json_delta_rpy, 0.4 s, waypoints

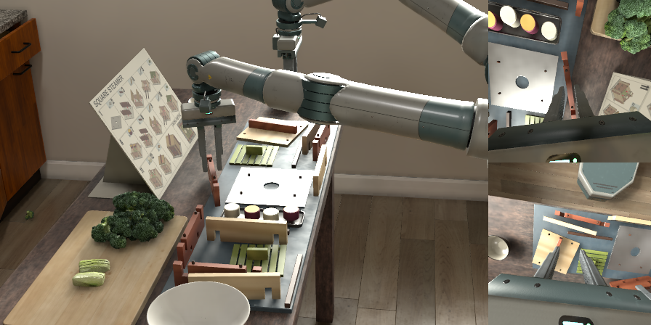R 643 -284 165, 0 0 -100, 0 100 0, 50. L 798 24 80, 0 0 -100, 94 34 0, 24. Base. Camera 303 1793 976, 20 -88 -44, -98 -20 -5

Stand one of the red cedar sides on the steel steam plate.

{"right": {"position": {"x": 0.1, "y": -0.2, "z": -0.2}, "rotation": {"roll": 0.1, "pitch": 0.1, "yaw": 0.0}}, "left": {"position": {"x": -0.7, "y": -0.4, "z": -22.4}, "rotation": {"roll": 0.3, "pitch": 0.1, "yaw": 0.1}}, "base": {"forward": 0.1, "left": 0.5, "turn_left": 0.0}}
